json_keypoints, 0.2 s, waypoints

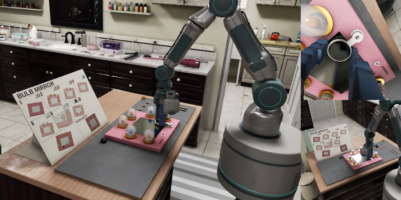R 407 223 57, -8 5 -100, -85 51 9, 51. Base. Camera -321 1061 609, 65 -67 -37, -70 -71 6
{"arm": {"points": [416.2, 216.9, 176.6, 437.2, 204.9, 53.8, 376.4, 241.4, 60.5]}, "base": [0.0, 0.0, 0.000]}

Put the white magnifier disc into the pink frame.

{"arm": {"points": [416.0, 216.6, 169.7, 434.7, 206.3, 47.2, 378.9, 239.7, 53.3]}, "base": [0.0, 0.2, 0.000]}
